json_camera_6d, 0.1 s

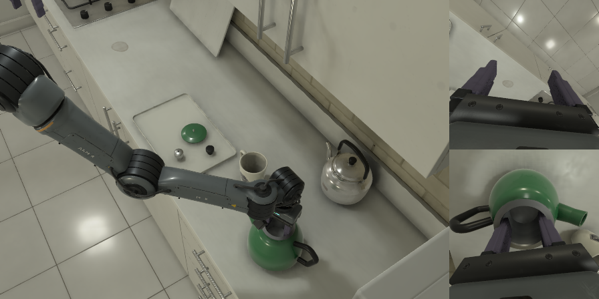R 148 214 1226, 0 62 79, -83 -44 35, 50. L -649 -469 1464, 0 62 78, -88 -36 29, 94. Base. Camera 1215, 0 -62 -78
{"right": {"position": [0.148, 0.214, 1.226], "rotation": [-0.559, 0.651, -0.513, -0.829, -0.439, 0.347], "gripper": 0.050}, "left": {"position": [-0.649, -0.469, 1.464], "rotation": [-0.467, 0.694, -0.548, -0.884, -0.363, 0.293], "gripper": 0.094}, "base": [0.000, 0.000, 0.000]}

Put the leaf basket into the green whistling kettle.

{"right": {"position": [0.148, 0.219, 1.233], "rotation": [-0.559, 0.653, -0.511, -0.829, -0.437, 0.348], "gripper": 0.060}, "left": {"position": [-0.649, -0.469, 1.464], "rotation": [-0.466, 0.695, -0.548, -0.885, -0.363, 0.293], "gripper": 0.094}, "base": [0.000, 0.000, 0.000]}
